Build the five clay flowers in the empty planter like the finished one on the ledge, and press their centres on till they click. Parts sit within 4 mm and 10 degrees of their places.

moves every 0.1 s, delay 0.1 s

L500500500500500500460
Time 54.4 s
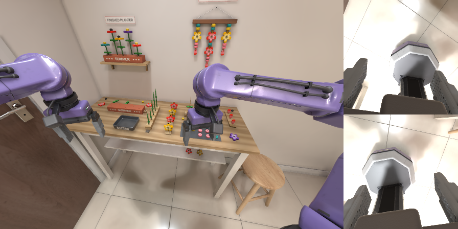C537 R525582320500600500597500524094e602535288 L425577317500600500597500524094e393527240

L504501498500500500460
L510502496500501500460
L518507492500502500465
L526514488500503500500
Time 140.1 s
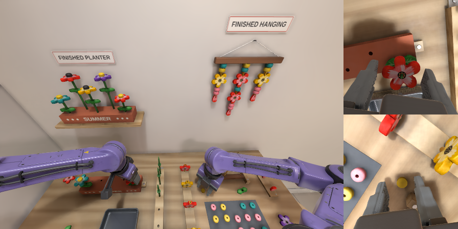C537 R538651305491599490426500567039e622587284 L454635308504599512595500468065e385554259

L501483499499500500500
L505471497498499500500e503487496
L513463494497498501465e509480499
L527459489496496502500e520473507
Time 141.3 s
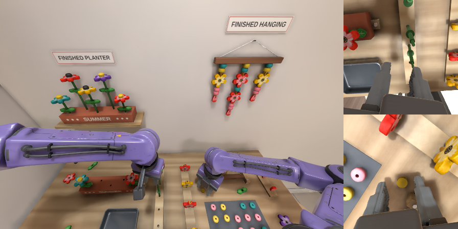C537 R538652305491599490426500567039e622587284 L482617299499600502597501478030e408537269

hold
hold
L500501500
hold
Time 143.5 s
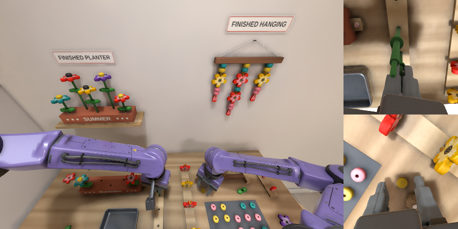C537 R538651305491599490426500567039e622587284 L486633298501600500598500479006e413543276

L497466498500501501500e492487488
L487470494500502501500
L474478490500504501500
L457487485499505501500
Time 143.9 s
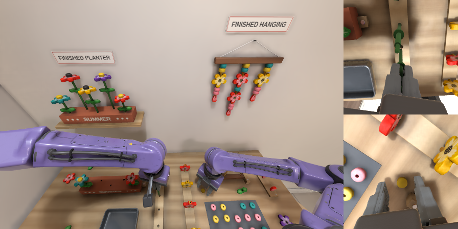C537 R538651305491599490426500567039e622587284 L485624297500600500598500478006e410540272

L445491483499507501500e450504465
L436494486499508501500e444513460
L432496494500508501500e443520456
L431499506500508501500e449525457
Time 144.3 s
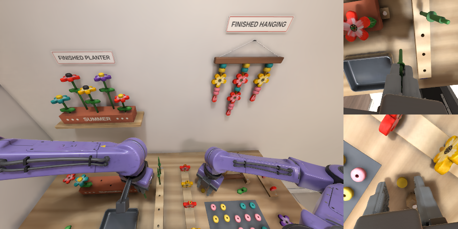C537 R538651305491599490426500567039e622587284 L470620292500600500596500472006e396540262

L431501517500508501500e457528460
L433502527500509500500e466529467
L436503532500508500500e474527474
L442505533500508501500
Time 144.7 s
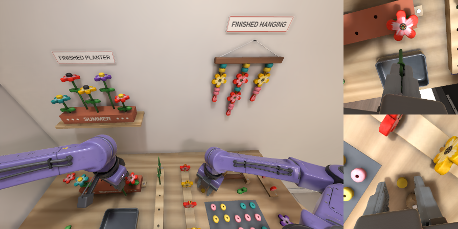C537 R538651305491599490426500567039e622587284 L449620296500600500593500463006e381548248

L449507531500507501500
L461510525500505501500
L473511518500503501500
L484509510
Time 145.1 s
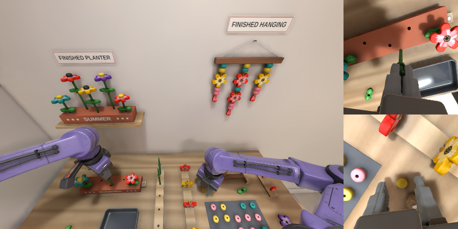C537 R538651305491599490426500567039e622587284 L432622305500600500590500456006e376555243

hold
hold
hold
hold
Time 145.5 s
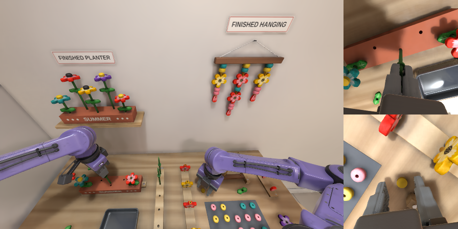C537 R538651305491599490426500567039e622587284 L428624308500600500589500455006e375556243

L499501499
L499503497
L498505496
L498506496501500499500
L499506498
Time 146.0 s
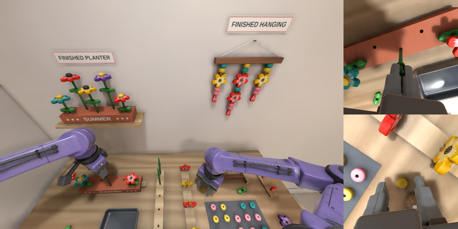C537 R538651305491599490426500567039e622587284 L427625307500600500589500455006e375557243

L499506499
L500508500
L500509500
L500508500
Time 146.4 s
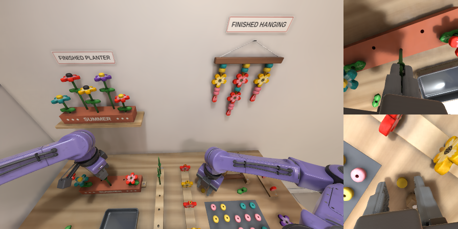C537 R538651305491599490426500567039e622587284 L427627306500600501589500455006e374558242

hold
hold
hold
hold
R500506500 L500505500
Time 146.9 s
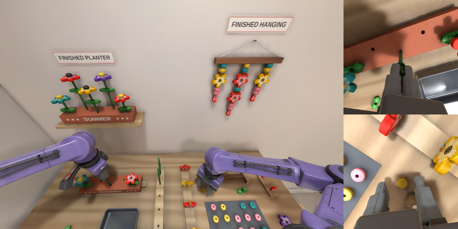C537 R538651305491599490426500567039e622587284 L427629306500600501589500455006e374558242

R500512500 L500511500
R500517500 L500514500
R500519501 L500514500
R500516501 L500510500
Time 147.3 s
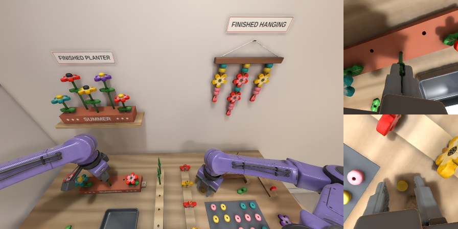C537 R538655305491599489426500567039e622588285 L427632306500600501589500455006e374559243

R500511500 L500506500e499505501
R500506500 L500503500
hold
hold
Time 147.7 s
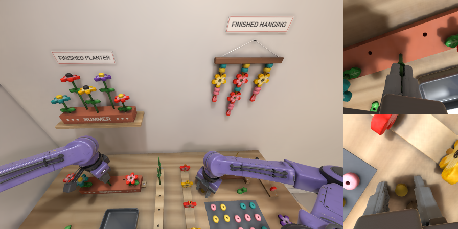C537 R538659305491599490426500567039e621589285 L427634306500600501589500455006e374561243

R500500500500500500461 L500500500500500500520
hold
hold
hold
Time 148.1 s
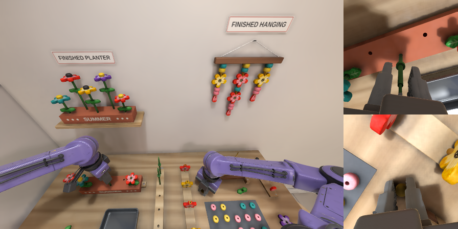C537 R538659305491599490426500567017e621589285 L427634306500600501589500455026e374561243

R500498500 L500499500
R500492500 L500492500
R500482500 L500482500
R498469500500501500500 L500467499
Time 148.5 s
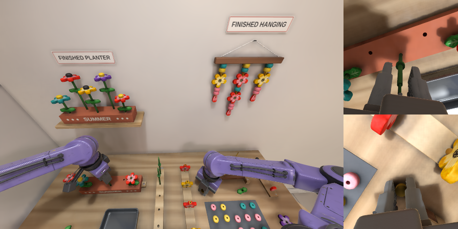C537 R538658305491599489426500567017e621589285 L427633306500600501589500455026e374561243

R495456500500503500500 L499455498
R488446500500506500500 L495448494501501500500e498487483
R480439501500508500500 L488447489502501499506e495492475
R471438502499510500500e481493530 L477452481503501499500e489503463
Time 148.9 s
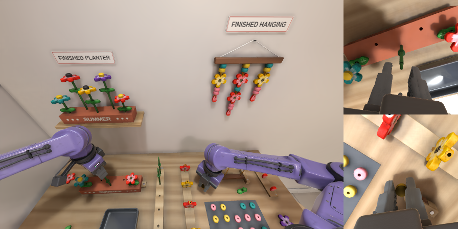C537 R535644305490599490429500570017e621585286 L426619306501600502589500454026e374556240

R463440503499511500500 L466460477504501499500
R454445503499512500500 L460473480506501499500
R448450503500512500500 L458485489507501499500
R443456503500512500500e447482549 L459502503509501499500
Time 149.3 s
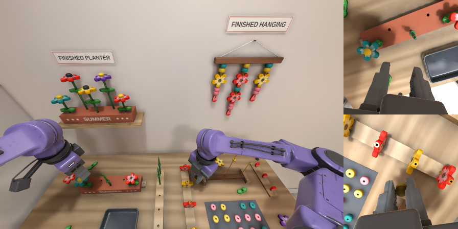C537 R524625306489599491438500578017e614582296 L416607299502600507588502453032e371559227

R439461503499512500500e441479545 L461517518511501499500
R436468501499512500500e437479540 L463532530513501499500
R433473500499512500500e434477534 L466542539515501500500
R431480499500512501500e434479527 L469549543515501500500
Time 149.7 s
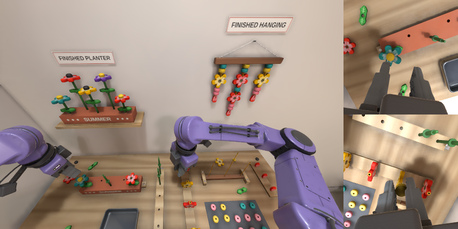C537 R505613306489599492449501586017e596576311 L404612305504598519588506453032e368567218

R430485499500512501500e432482521 L472552545514501500500
R429491500501512501500e431484515 L474553544511501499500
R428496501501512501500e431488510 L476555543
R428503502501511501500e431493505 L477556541500501499500
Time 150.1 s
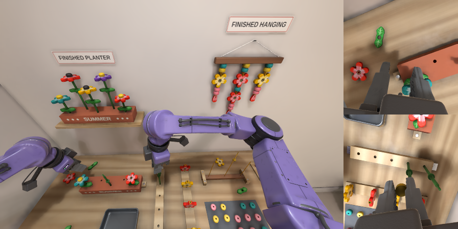C537 R482608306488599493460502592017e574569319 L395628318505595532588511453032e368570220

R429510502500509501500e433500501 L478557539493502498500
R436522503e440510498 L481552535489502498500
R445533503e451520497 L485547530487502498500
R460541502501501502500e463527497 L490537522489501499500
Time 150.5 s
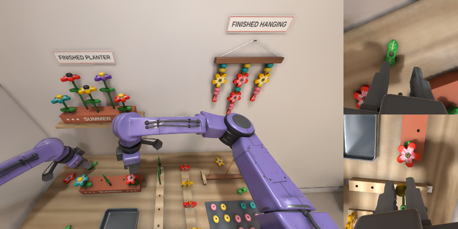C537 R461611306488599494469502595017e552567319 L388646330507597525587506451032e370569235

R474543501 L494527515492501499500
R486538501 L497516508495501500500
R494529500
R498518500 L500502501499500500500
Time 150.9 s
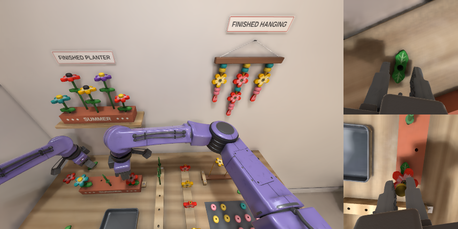C537 R452624306487599495470501595017e542575318 L385654335509598515586500450032e374571247

hold
L501500500
hold
hold
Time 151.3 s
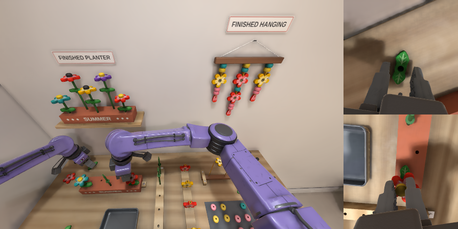C537 R451627306486599495469500595017e542578318 L385655335509598515586500450032e375571248

hold
R503502502
R506504503
R507505504
R507506504
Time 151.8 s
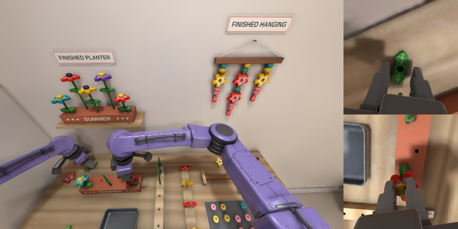C537 R452628307486599495469500595017e543578318 L385655335509598515586500450032e375571248

R505506502
R503506501e501508500
R501506500e501507500
R500506500
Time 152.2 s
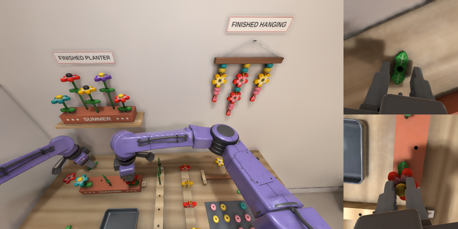C537 R454630308486599495469500595017e545580319 L385655335509598515586500450032e375571248

R500505500
R500503500
hold
hold
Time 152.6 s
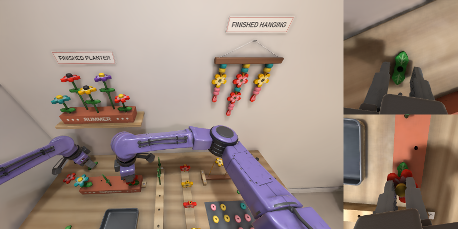C537 R454632308486599495469500595017e545581319 L385655335509598515586500450032e375571248

hold
R502500499
R503500498
hold
R502499498500500500510
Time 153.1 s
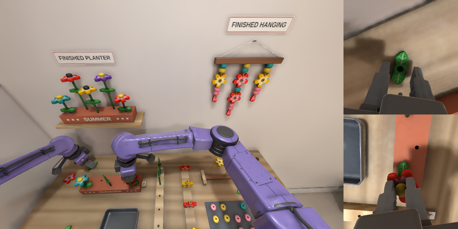C537 R454632307486599495469500595017e545581319 L385655335509598515586500450032e375571248

hold
hold
R500500500
R500499500
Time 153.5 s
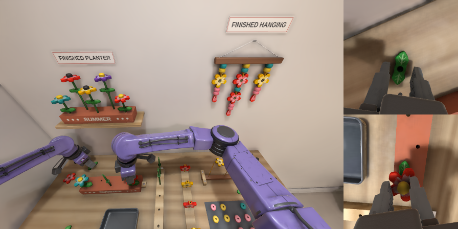C537 R454631307486599495469500595027e545581319 L385655335509598515586500450032e375571248

R500494500502500496500
R499489500503500492500
R498489500504499489500
R498493500503500489500
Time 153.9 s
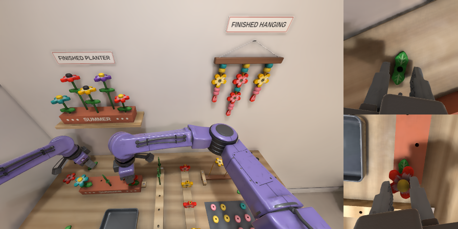C537 R454630307491600497469500595027e543578318 L385655335509598515586500450032e374571248

R499498500502500492500
L500500500
R501500500501500498500
R500500500501500499473
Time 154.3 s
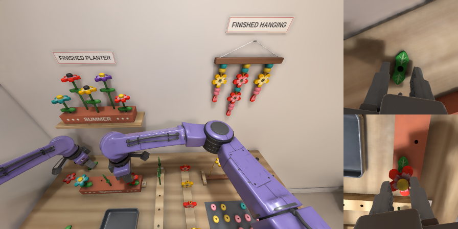C537 R454629307500600500469500595027e538574317 L385655335509598515586500450032e375571248

hold
R500500500500500500500
hold
hold
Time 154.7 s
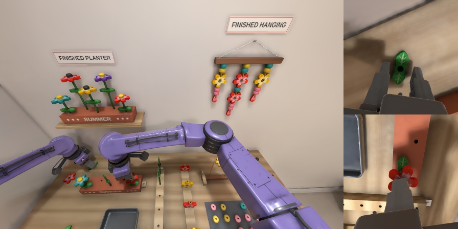C537 R454629307500600500469500595000e537573317 L385655335509598515586500450032e375571248

R500503500e499505500
R500507499e499507500
R500511499e499509500
R500511500e500509501
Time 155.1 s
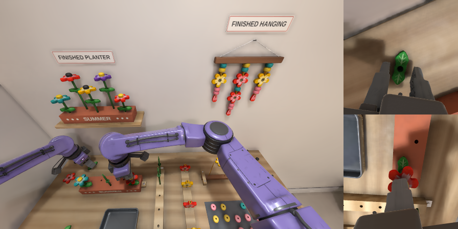C537 R454629307500600500469500595000e537573317 L385654335509598515586500450032e374571248

R500510500
hold
R501511501
hold
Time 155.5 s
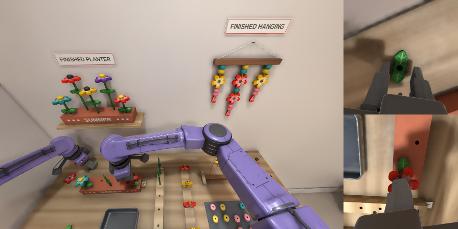C537 R453631308500600501469499595000e537576317 L385656335509598515586500450032e374572249

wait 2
L500504501
L499507501
L499511501
L499512502
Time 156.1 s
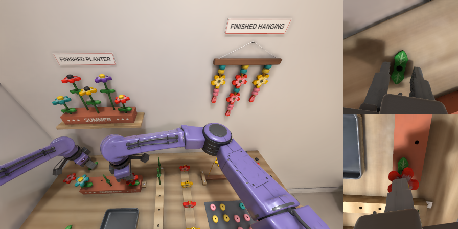C537 R453631308500600501469499595000e537576317 L385656335509598515586500450032e374572249

L500511502
hold
L499504501
hold
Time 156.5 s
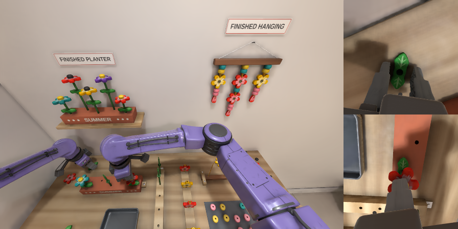C537 R454631308500600501469499595000e537576317 L385660335509598515586500450032e375573250

L499502501
L499502501500501500468
hold
L500501501
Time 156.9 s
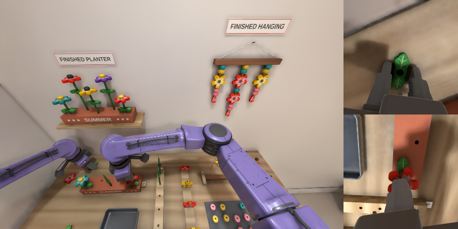C537 R454631308500600501469499595000e537576317 L385660335509598515586500449020e375573250

hold
R500508500 L500497501
R500505500 L501490500501501500500
R500503500 L504479497504505500500
L508469491508509500500
